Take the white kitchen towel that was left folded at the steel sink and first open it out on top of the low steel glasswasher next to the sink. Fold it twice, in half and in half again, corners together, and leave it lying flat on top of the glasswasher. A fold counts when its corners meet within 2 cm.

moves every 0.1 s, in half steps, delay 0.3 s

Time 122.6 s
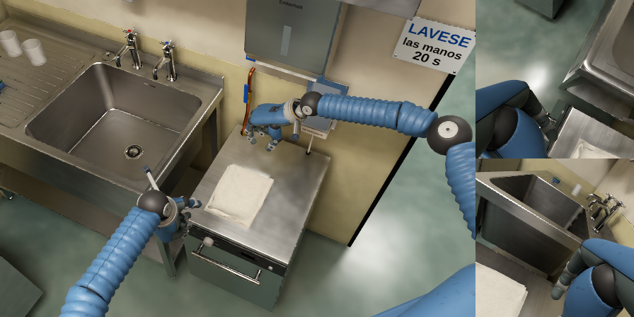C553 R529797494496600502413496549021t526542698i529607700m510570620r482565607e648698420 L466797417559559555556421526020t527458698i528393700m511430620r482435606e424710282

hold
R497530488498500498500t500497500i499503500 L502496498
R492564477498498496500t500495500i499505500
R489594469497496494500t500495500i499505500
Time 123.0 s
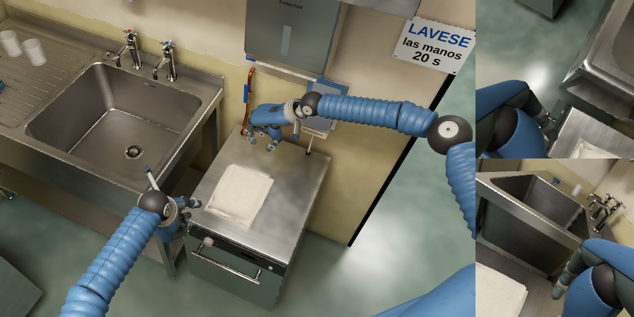C553 R530797493496600502413496549021t526542698i529607700m510570620r482565607e648698420 L466797417559559555556421526020t527458698i528393700m511430620r482435606e424710282

R489600469i500504500e463568505
R489594469498498496500t501496500i500504500e463572505 Li500499500m499500500
R491588469498498496500e464570503
R492572475t500498500e466562501
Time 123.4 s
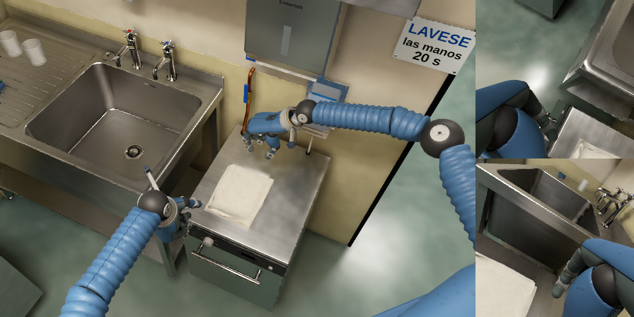C553 R528808490499600500412499548028t526537698i528612700m510570620r482565607e645702420 L466797417559559555556421526020t527458698i528393700m511430620r482435606e424710282

R497556484e470552501
R499542490 Li500499500
R503534494i499500500
R502520496 Li501500500
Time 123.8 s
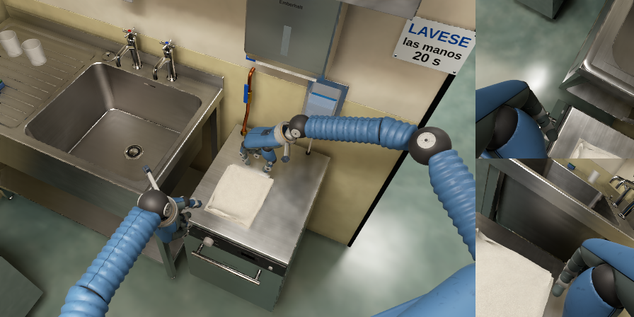C553 R526823486502600499412502547032t527534698i529615700m510570620r482565607e641710421 L466797417559559555556421526021t527458698i528393700m510430620r482435606e424710282

hold
hold
hold
R502498498
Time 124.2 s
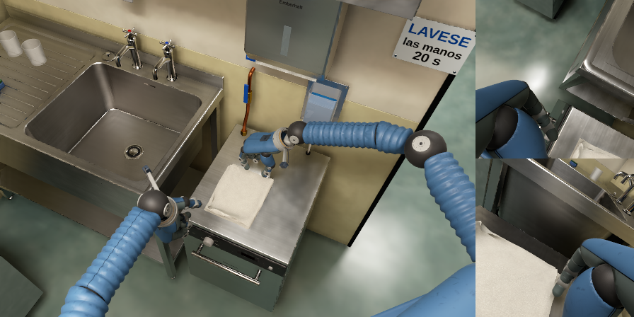C553 R526829485502600499412502547033t526534698i528615700m510570620r482565607e639714421 L466797417559559555556421526021t527458698i529392700m510430620r482435606e424710282

R504504498500502502500
R504508498502504502500
R504508498
R502504498 Li499500500
hold
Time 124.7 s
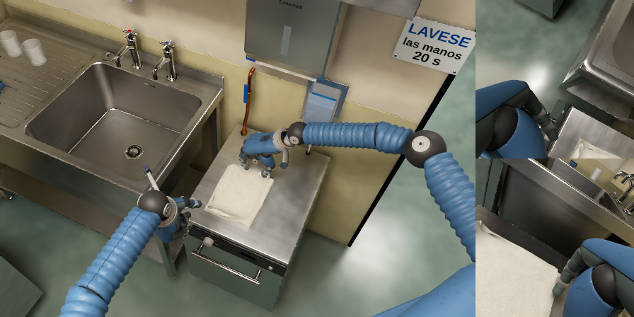C553 R526830485501600499412502547033t526534698i528615700m510570620r482565607e639714421 L466797417559559555555421526021t527458698i529392700m510430620r482435606e424710282

Ri499500500
R502500498i498500500m501500500
hold
hold
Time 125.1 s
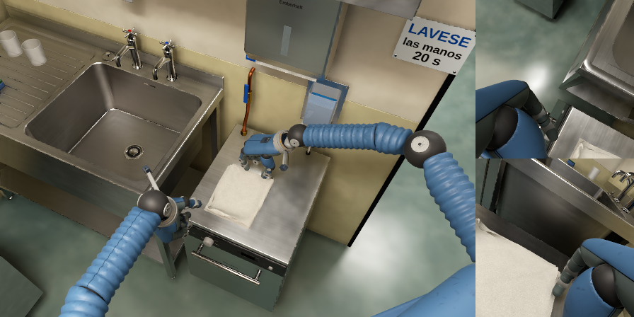C553 R526831485501600500413501548033t526534698i527615700m510570620r482565607e638714421 L466797417559559555556421526021t527458698i529392700m510430620r482435606e424710282

hold
Lm499500500
hold
Rt500499501 Li501500500
hold
Lm499500500
R504502496
R504502496500500500500
Rt500497500i499502500 Li500499500
Ri499503499
R502500496500500500500 Li501499500
Rt500497500i499503500 Lm499500500
R502502496t500495499 Li501500500
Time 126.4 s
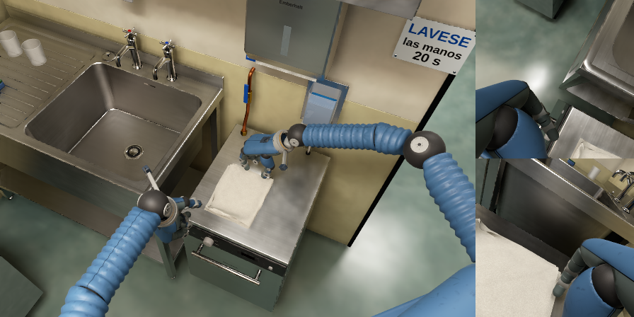C553 R526831485501600500413501548033t526534698i527616700m511570620r482565607e638715421 L466797417559559555555421526020t527458698i530393700m509430620r482435606e424710282

Ri500501500
Rt500494499i500503500
Rt500496500
Rt500495501i500506501
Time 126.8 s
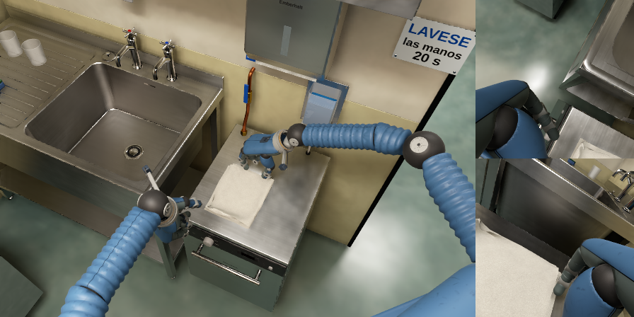C553 R526832486501600499413501548038t526530698i526618699m511570620r482565607e638715421 L466797417559559555556421526021t527458698i532392700m508430620r482435606e424710282

Li501500500
Ri499507501
Rt500499500
Ri499506500
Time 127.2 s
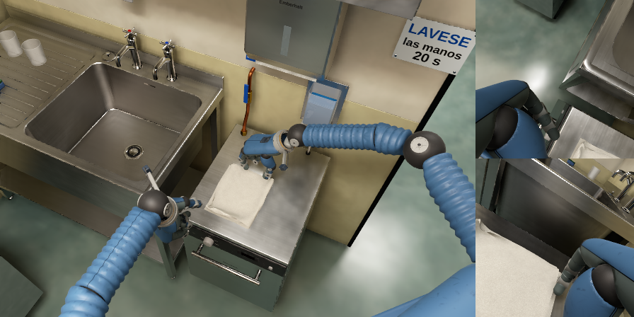C553 R526832486501600500413501549043t526526698i527619699m511570620r482565607e638715421 L466797417559559555556421526021t527458698i532392700m508430620r482435606e424710282

Rt500501500 Li499500500
hold
Rt500501500
hold
Ri500502500
hold
Rt501501500i500501500
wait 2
R504490496t500501500i499500500
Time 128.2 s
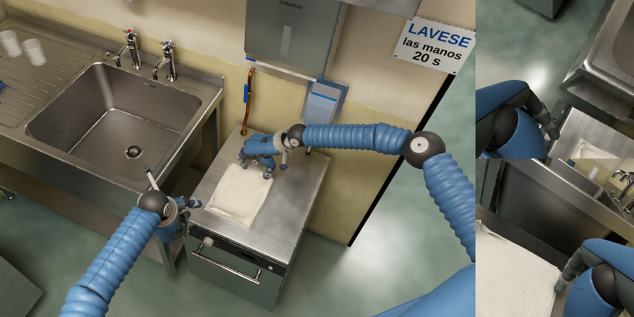C553 R526832486501600500413501548045t527526698i526624700m511570620r482565607e638715421 L466797417559559555556421526021t527458698i532392700m508430620r482435606e424710282

R504484496i500500501
R504476496i500499500
R504468496
R510448497502498502500
R516426497502498504500i500499500
R522412498501496506500
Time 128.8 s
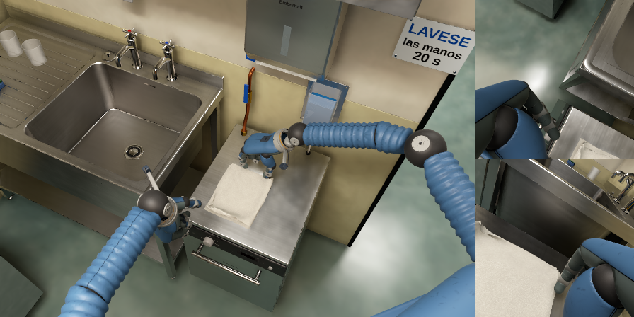C553 R526830485501600500413501548044t526527698i526624700m511570620r482565607e638713421 L466797417559559555555421526021t527458698i532392700m508430620r482435606e424710282

R522412496501496506500
R516438497 Lm499500500
R508466497
hold
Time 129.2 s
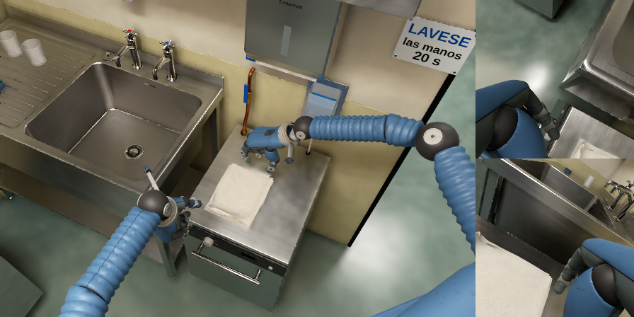C553 R528818485498600501412498547044t527527698i526623700m511570620r482565607e643705421 L466797417559559555555421526021t527458698i532392700m508430620r482435606e424710282

Li501500500
R502498498
hold
hold
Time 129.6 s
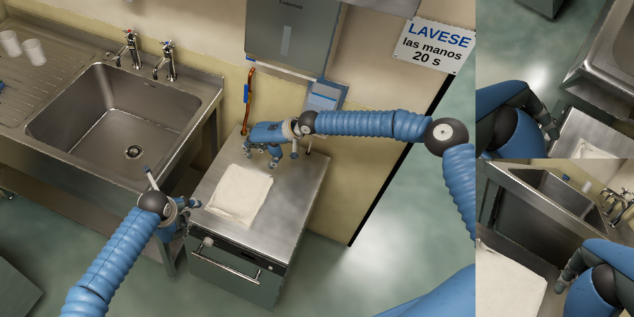C553 R529812485497600501411497546044t527527698i526623700m511570620r482565607e647701420 L466797417559559555555421526021t527458698i533392700m507430620r482435606e424710282

hold
R502498498
hold
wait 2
Lm499500500
